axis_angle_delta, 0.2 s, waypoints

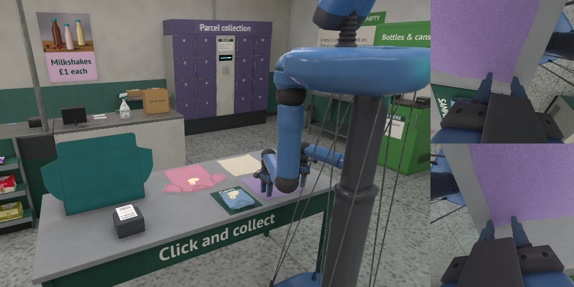R 326 -138 35, 0 0 -100, 100 -2 0, 39. L 334 101 35, 0 0 -100, -100 2 0, 42. Base. Camera -767 999 830, 83 -44 -34, -47 -88 -1

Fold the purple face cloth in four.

right position: 0.0 0.0 0.0
left position: 0.0 0.0 0.1; rotation: -0.12 0.77 0.63 0.1; gripper: 3.9
base: 0.0 0.0 0.0
